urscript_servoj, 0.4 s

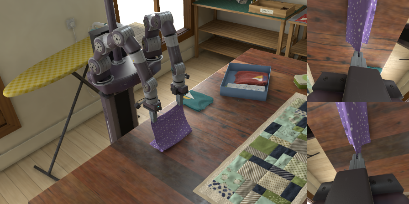R joints -12 30 22 105 0 23 -82, 422 -111 199, 1 0 -100, 100 7 1, 3. L joints -15 19 40 95 0 25 -71, 405 99 199, 0 0 -100, -100 -7 0, 3. Torso joints 825. Base. Camera 1502 -876 1214, -67 48 -56, 63 77 -9
servoj([-0.2113, 0.5201, 0.3839, 1.8259, 0.0049, 0.3972, -1.4366]) # right
rq_move(248) # right
servoj([-0.2560, 0.3237, 0.7026, 1.6659, 0.0039, 0.4420, -1.2440]) # left
rq_move(247) # left
set_torso([0.825])
set_base([0.000, 0.000, 0.0000])

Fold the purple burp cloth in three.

servoj([-0.2233, 0.5304, 0.4671, 1.8929, 0.0077, 0.2364, -1.4276]) # right
rq_move(240) # right
servoj([-0.2874, 0.3269, 0.7874, 1.7257, 0.0052, 0.2931, -1.2140]) # left
rq_move(239) # left
